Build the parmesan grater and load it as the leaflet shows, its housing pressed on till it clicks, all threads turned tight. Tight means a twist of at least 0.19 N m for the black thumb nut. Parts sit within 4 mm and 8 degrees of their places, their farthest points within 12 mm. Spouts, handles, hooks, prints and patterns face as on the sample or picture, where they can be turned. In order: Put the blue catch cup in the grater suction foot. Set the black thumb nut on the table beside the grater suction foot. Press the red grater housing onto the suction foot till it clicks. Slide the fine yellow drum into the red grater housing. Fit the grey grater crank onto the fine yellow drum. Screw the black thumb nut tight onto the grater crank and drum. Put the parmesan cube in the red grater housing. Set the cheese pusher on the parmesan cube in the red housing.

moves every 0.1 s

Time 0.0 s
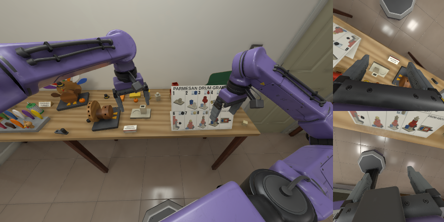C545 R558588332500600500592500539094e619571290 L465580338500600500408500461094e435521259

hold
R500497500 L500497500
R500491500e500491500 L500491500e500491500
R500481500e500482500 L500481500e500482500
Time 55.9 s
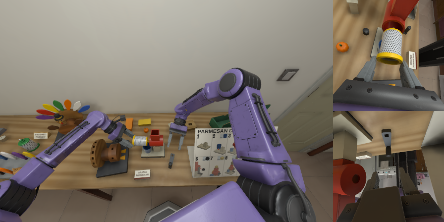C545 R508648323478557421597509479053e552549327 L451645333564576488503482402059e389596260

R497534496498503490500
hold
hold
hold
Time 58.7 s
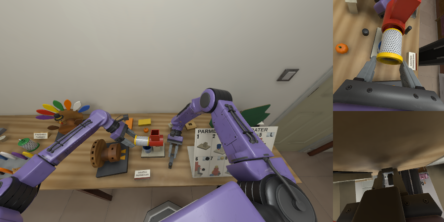C545 R507671321481558420597500478025e543567331 L453644333562578488503482402059e390595261

hold
L501500500500500499500
L503500500
L505499500
L505497501
L504496501e501501500
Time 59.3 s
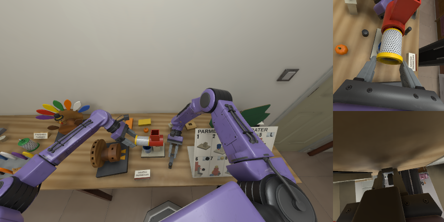C545 R507671321482558420597500478025e543567331 L454644333562577488503482402059e390595261

L504496501500500499500e501503499
L505499500500500498500
L506502500500499496500
L506503499500499494500
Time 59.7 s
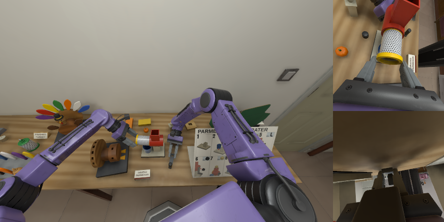C545 R507671321481558420597500478025e543567331 L455643333563577488503482402059e391596261

L505503499
hold
hold
hold
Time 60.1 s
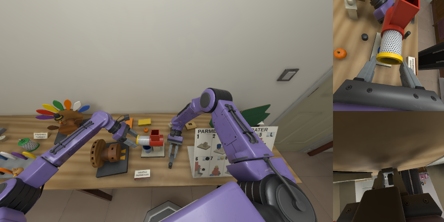C545 R507671321481558420597500478025e543567331 L456644333566574489503482402059e391598261

L509503499501499496500
L519505499501499493500
L527505499
L531503500e511509506
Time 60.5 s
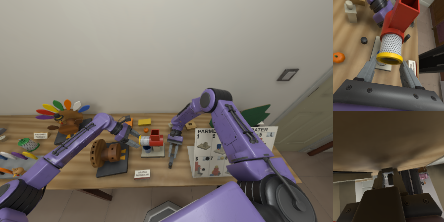C545 R507671321482558420597500478025e543567331 L461645333570570490503483402059e392600260

L530502500
L527501500
L523501499
L518501499
